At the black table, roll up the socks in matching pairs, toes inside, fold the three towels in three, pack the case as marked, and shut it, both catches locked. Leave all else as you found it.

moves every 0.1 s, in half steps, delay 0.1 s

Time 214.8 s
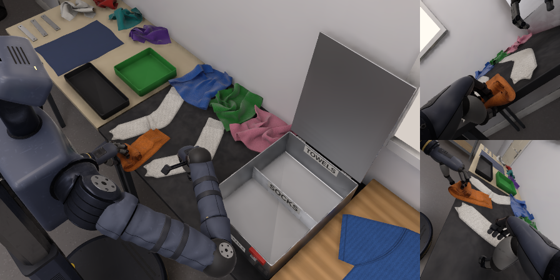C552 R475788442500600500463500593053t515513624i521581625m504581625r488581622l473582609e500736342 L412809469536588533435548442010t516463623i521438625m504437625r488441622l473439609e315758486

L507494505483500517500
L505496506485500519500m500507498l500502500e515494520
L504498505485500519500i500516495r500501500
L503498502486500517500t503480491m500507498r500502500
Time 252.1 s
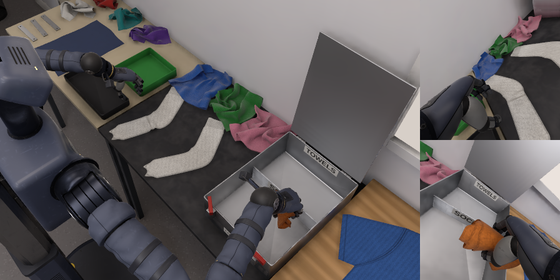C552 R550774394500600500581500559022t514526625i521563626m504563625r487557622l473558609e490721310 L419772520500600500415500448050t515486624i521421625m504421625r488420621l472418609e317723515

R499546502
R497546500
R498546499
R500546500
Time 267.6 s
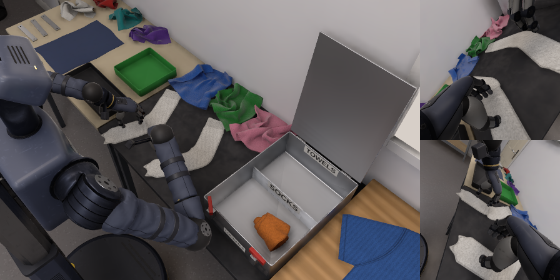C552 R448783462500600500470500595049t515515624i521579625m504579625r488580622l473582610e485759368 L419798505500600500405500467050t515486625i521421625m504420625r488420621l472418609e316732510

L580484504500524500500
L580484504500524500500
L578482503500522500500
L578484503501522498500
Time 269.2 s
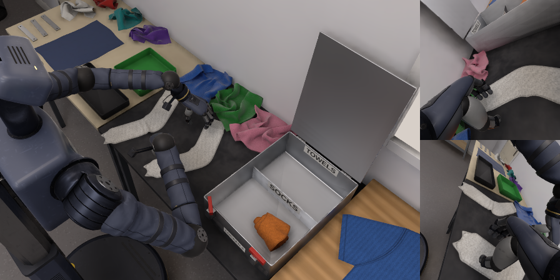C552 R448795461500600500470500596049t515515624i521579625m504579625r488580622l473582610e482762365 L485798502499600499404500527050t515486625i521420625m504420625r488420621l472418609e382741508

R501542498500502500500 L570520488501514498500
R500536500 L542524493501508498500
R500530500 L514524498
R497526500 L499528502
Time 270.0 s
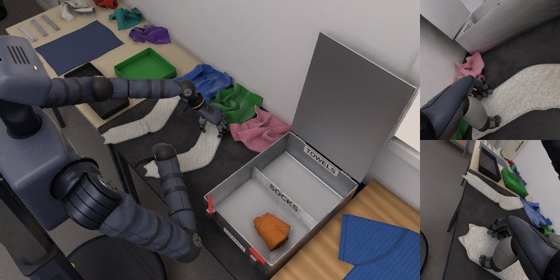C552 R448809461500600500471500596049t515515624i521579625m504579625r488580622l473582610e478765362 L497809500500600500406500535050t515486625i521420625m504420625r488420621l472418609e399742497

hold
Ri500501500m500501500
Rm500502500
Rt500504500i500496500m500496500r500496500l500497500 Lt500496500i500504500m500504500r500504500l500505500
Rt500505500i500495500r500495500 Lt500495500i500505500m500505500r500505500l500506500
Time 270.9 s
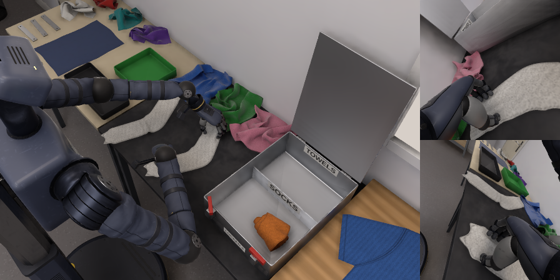C552 R448810461500600500471500596040t515518624i521574625m504574625r488574622l473578610e477765362 L497810500500600500406500535040t515481625i521426625m504427625r488426621l472426609e400743496

Rt500504500i500496500m500496500r500495500l500496500 Lt500495500i500505500m500505500r500505500l500505500
R501504498t500504500i500496500m500496500r500495500 Lt500495500i500505500m500505500r500505500l500505500
Rt500504500i500496500m500496500r500495500l500496500 Lt500495500i500505500m500505500r500505500l500505500
Rt500504500i500496500m500496500r500495500l500496500 Lt500495500i500505500m500505500r500505500l500505500
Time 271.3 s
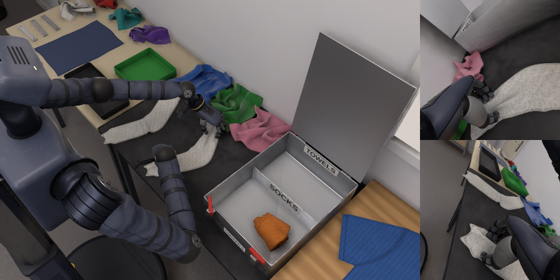C552 R448810461500600500471500596032t515522624i521569625m504568625r488567622l473574610e477765362 L497810500500600500406500535028t515476625i521432625m504433625r488433621l472433609e400743496

Rt500505500i500496500m500496500r500495500l500496500 Lt500494500i500505500m500505500r500505500l501505500
Rt500505500i500496500m500496500r500495500l500495500 Lt500494500i500505500m500505500r500505500l501505500
Rt500505500i500496500m500496500r500494500l500495500 Lt500494500i500506500m500505500r500505500l500505500
Rt500505500i500496500m500496500r500494500l500495500 Lt500494500i500506500m500505500r500505500l500504500
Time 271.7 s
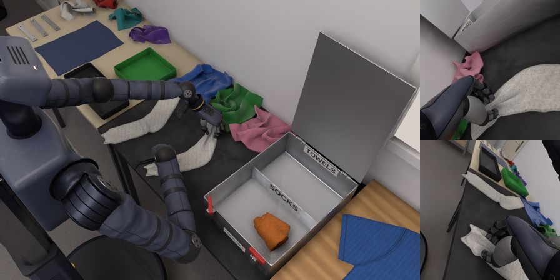C552 R448810461500600500471500596022t515527624i521564625m504564625r488561622l473568610e477765362 L497810500500600500406500535017t515470625i521438626m504439625r488439622l473440609e400743496

Rt500505500i500496500m500496500r500494500l500494500 Lt500493500i500506500m500505500r500505500l500505500
Rt501505500i500496500m500496500r500494500l500494500 Lt500493499i500506500m500505500r500505500l500505500
Rt501505500i500496500m500496500r500494500l500494500 Lt500492499i500506500m500505500r500505500l500505500
Rt500505500i500495500m500496500r500494499l500494500 Lt500492499i500507499m500505500r500505500l500505500
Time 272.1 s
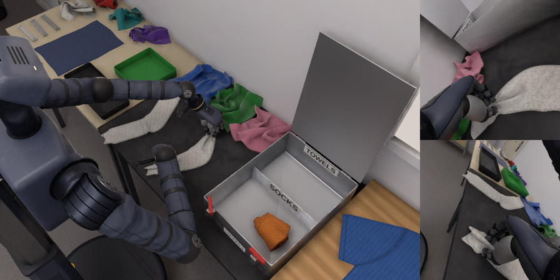C552 R448810461500600500471500596012t515532624i521559625m504559625r488553622l472561610e478765362 L497810500500600500406500535005t515465625i521445626m504445625r488446622l472446609e400743496

Rt500505500i500495500m500496500r500495499l500494500 Lt500497499i500507498m500506499r500505500
Rt500506500i500495500m500495500l500494500 L499506502t500495499i500504499m500505499r500504500
Rt500506500i500495500m500495500l500494499 Lt501482494i499509496m501504497r500503500
Rt500507499i500494499m500495500 Lt502470489i498515494m501506496
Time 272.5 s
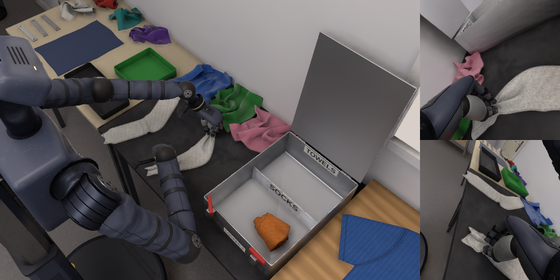C552 R448810461500600500471500596003t515536625i521554626m504554625r487548622l472553610e478765362 L497809500501600500406500535002t515466626i522449626m503449626r487452622l472451609e400743496

Rt500503499i500493498m500494500 Lt504462483i497520491m501509495
Rt501511497m500497499
Rt502523492i498489496m501495497
Rt504534485i498484493m501492495 Lt503463483m501510495
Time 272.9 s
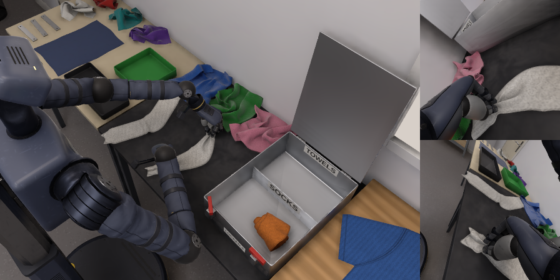C552 R448810461500600501471499596000t515536626i522551626m504550626r488547621l472549609e478765362 L497809500501600500406501535000t516463626i522449626m503449626r487453622l472451609e400743496

Rt504536483i498481492m501491495
Ri500481491
Lm502510495
Rt505535483 Lt503463482
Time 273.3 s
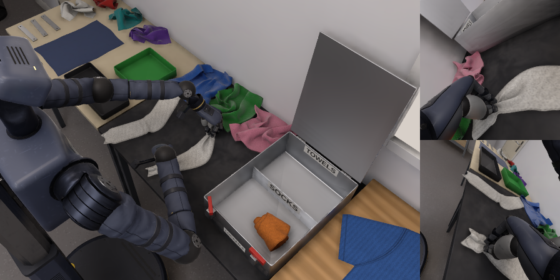C552 R448810461500600500471500596000t514539625i520551626m504551626r488547621l472549609e478765362 L497809500501600500406500535000t516463626i522449626m503449626r487453622l472451609e400743496

hold
hold
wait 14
R501494498 L500494500
R501482498 L500482500
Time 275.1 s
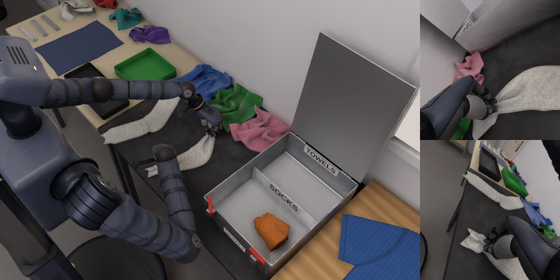C552 R448810461500600500471500596000t515539625i521552626m504551626r488547621l472549609e478765362 L497809500501600500406500535000t516463626i523449626m505449626r487453622l472451609e400743496

R502472501500500500500 L502474501
R500468500 L500470500e496484517
R498470499 L500468500
R498470499 L500468500
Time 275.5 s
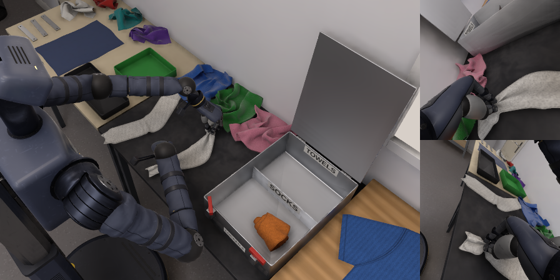C552 R448804461500600500471500596000t515540625i521552626m504551626r488547621l472549609e479764362 L497804500500600500406500535000t516463626i523449626m505449626r487453622l472451609e399741498

R500472500 L500470500
R502472501 L499474502
R500482500 L500484500
hold
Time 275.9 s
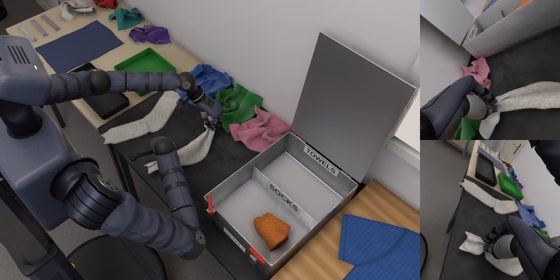C552 R448798461500600500471500596000t515540625i521552626m504551626r488547621l472549609e480763363 L497798500500600500406500535000t516463626i523449626m505449626r487453622l472451609e397738501

L500498500
hold
hold
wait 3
R499498502 L497498500
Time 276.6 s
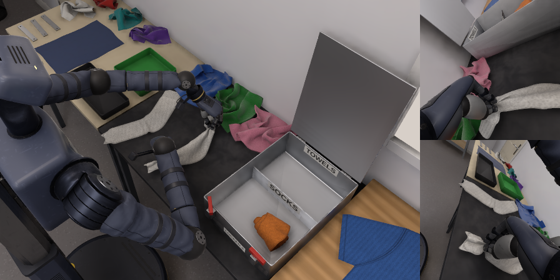C552 R448798461500600500471500596000t515540625i521552626m504551626r488547621l472549609e481763364 L497798500500600500406500535000t516463626i523449626m505449626r487453622l472451609e397738501

R491482506 L491482506
R484466513500498500500 L483466515
R480456518 L478456521500498500500
R480456518 L476458520
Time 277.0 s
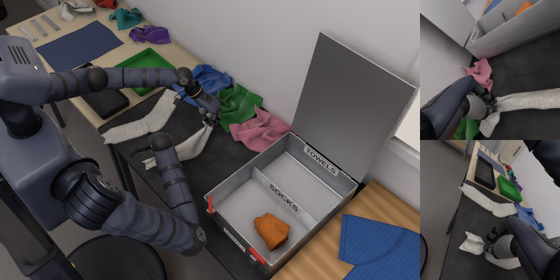C552 R446793463500600500470500595000t515540625i521552626m504551626r488547621l472549609e481763366 L494793502500600500406500535000t516463626i523449626m505449626r487453622l472451609e395737504

R480456515500498500500 L477458518
R479460517 L476460520500498500500
R470476525500498500500 L468474529
R460492533500498500500 L457492538499498502500
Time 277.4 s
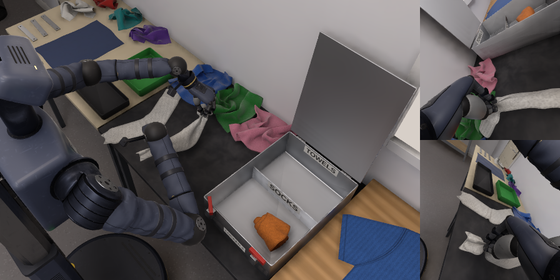C552 R441784467500600500469500595000t515540625i521552626m504551626r488547621l472549609e481762374 L489784506501600501406500533000t516463626i523449626m505449626r487453622l472451609e389735509

R455502537500496500500 L449504542497496500500
R454502538500496500500 L448504544498496499500e450498523
R454502538 L449504542500496500500
R453502536500498500500 L450500541
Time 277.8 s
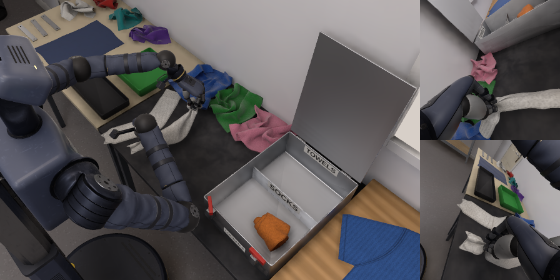C552 R432785474500600500467500594000t515540625i521552626m504551626r488547621l472549609e476763384 L478785516501600500405501531000t516463626i523449626m505449626r487453622l472451609e379735514

R453502536500496500500 L450502541500498500500
R455502537 L449502542500496500500
R455502537500496500500 L449504542
R456504535 L453504540499498502500
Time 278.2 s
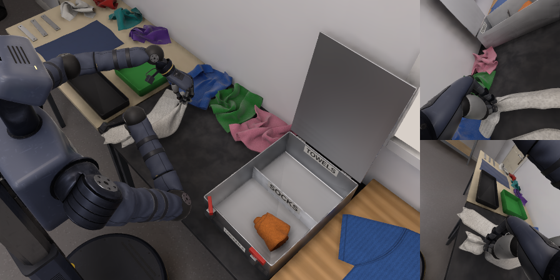C552 R422785482500600499465501594000t515540625i521552626m504551626r488547621l472549609e469763393 L468785524501600500404501528000t516463626i523449626m505449626r487453622l472451609e369734517

R469516527503498500500 L467516530499498502500
R481528516 L482528519
R490534510 L489534512
R489534512 L489534512
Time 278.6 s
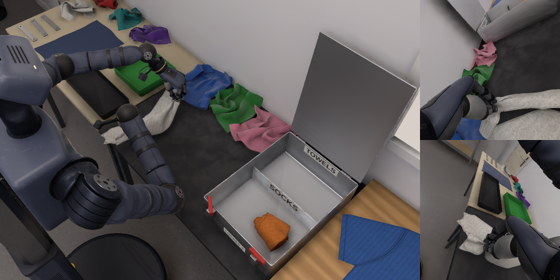C552 R416789487500600500464500593000t515540625i521552626m504551626r488547621l472549609e464763399 L461789530500600499404501527000t516463626i523449626m505449626r487453622l472451609e363735517

R484532516 L484534516
R481530521e497494518 L482530522
R480528522500500500500e507484525 L480528522
R482526522e509480526 L481528521
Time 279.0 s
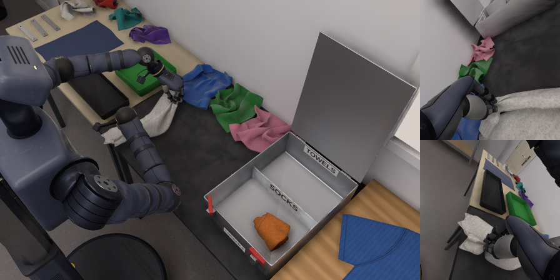C552 R412796491500600500464500593000t515540625i521552626m504551626r488547621l472549609e462763401 L458796534500600499404500527000t516463626i523449626m505449626r487453622l472451609e362737516

R481524521e506478526 L482524522
R481522521e503478527 L482520522
R481520521e501478527 L481520521
R480520522e498478530 L480522522
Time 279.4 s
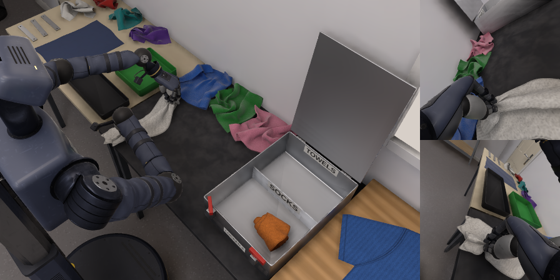C552 R408801496500600500464500593000t515540625i521552626m504551626r488547621l472549609e463759407 L454801538500600499404500527000t516463626i523449626m505449626r487453622l472451609e361739516

R477524526e492478533 L476524527
R475524529e485478536 L474524531
R484514520e488486524 L482516519
R493504507
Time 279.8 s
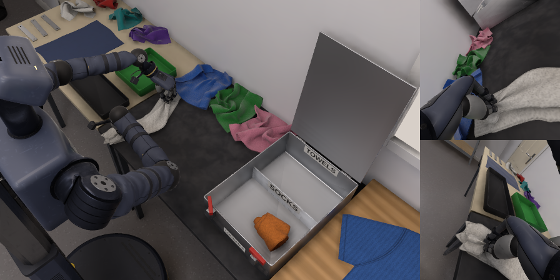C552 R403806501500600500464500593000t515540625i521552626m504551626r488547621l472549609e461754414 L449806544500600499404500527000t516463626i523449626m505449626r487453622l472451609e360740515

L500500500
hold
hold
hold
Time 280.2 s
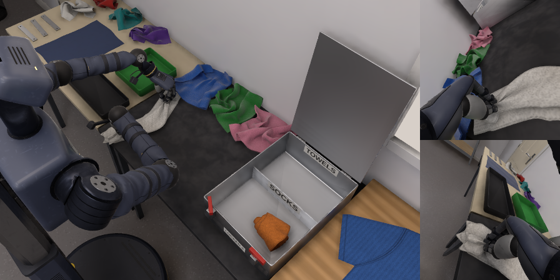C552 R403806502500600500464500593000t515540625i521552626m504551626r488547621l472549609e460753415 L448806544500600500404500527000t516463626i523449626m505449626r487453622l472451609e360740515

hold
R497504500 L497504500
R494510501 L493508503
R491512503 L489512505
